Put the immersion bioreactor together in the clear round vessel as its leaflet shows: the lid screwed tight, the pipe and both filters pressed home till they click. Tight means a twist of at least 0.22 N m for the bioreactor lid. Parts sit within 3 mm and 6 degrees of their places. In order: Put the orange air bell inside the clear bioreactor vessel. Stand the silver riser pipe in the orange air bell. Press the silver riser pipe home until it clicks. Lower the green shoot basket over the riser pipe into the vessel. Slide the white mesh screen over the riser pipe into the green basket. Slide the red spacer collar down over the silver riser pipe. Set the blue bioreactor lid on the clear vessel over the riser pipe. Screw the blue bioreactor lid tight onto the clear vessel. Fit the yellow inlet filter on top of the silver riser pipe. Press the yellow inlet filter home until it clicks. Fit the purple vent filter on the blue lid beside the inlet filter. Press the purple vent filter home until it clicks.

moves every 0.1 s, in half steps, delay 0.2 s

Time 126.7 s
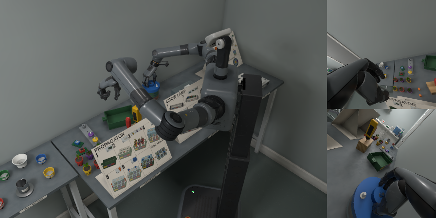C539 R472802701500600500426500433048t517513624i526577625m506576625r487540566e564725688 L433707537500600500598500478033t517478624i526428625m506429624r487460567e502682458

Rt500501501m500495500
R502504501501500498500t500501500i499494500m500494500
R503504502i499494500m500494500 L499500502
Ri499493500m500494500
Ri499493499m500499499
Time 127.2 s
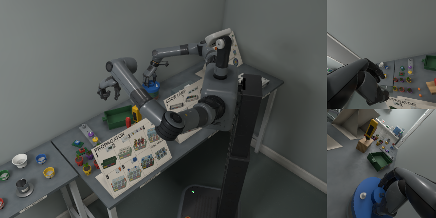C539 R472802701500600500426500433042t517512624i526572625m506568625r487540566e564725688 L433707537500600500598500478033t517478624i526428625m506429624r487460567e502682458

Ri499492499m500500499
Ri499492499 L501500503
Rt501508500i500495499m500496499
Rt502522497i499490497m500489497r500500498
Rt503534492i499484494m500484494r500500497
Rt503537490i499482494m500483493
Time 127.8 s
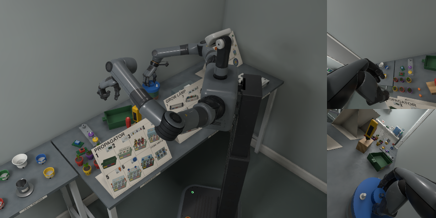C539 R472802701500600500426500433038t517513624i525567625m506567624r487540566e564725688 L433707537500600500598500478033t517478624i526428625m506429624r487460567e502682458

Rt503538489i498480493m500482492r500500497
R502512501t503537490r500500497
R501520503500504500500m500481492 L500500500
R501520503500524500500r500500497
R499522504501548498500
